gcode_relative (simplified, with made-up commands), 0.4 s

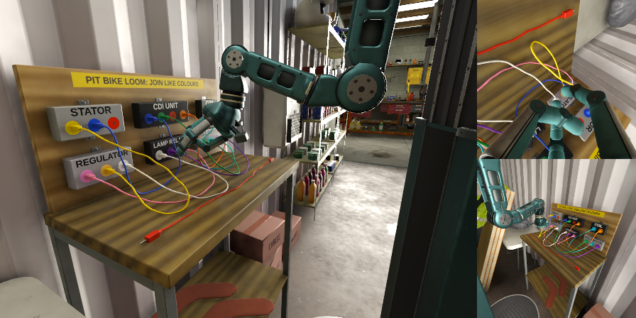R 468 56 134, 68 35 -64, 57 29 77, 27, tips 0 30 107, 16 9 153, -16 9 153. Base. Camera 203 560 267, 25 -93 -27, -97 -25 -2

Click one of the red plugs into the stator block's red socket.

G91 G1 X-14.8 Y72.0 Z-49.1 A0.0 B-0.4 C21.2 S27.6
